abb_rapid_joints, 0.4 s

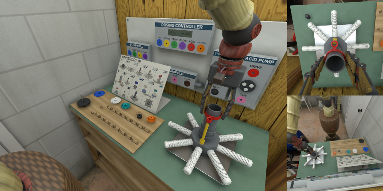R joints 36 26 30 69 0 55 -23, 577 -396 230, 0 -1 -100, 22 98 -1, 58. Torso joints 289. Base. Camera 112 -348 571, 73 39 -56, 45 -89 -3
MoveAbsJ [35.8,26.0,29.7,69.1,-0.5,54.9,-23.0], vmax, fine, tool0;
g_MoveTo 57.6;
Set_torso [289.2];
Set_base [0.0,0.0,0.0];

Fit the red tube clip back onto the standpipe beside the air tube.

MoveAbsJ [35.9,26.7,30.3,69.2,-0.5,53.4,-23.0], vmax, fine, tool0;
g_MoveTo 49.7;
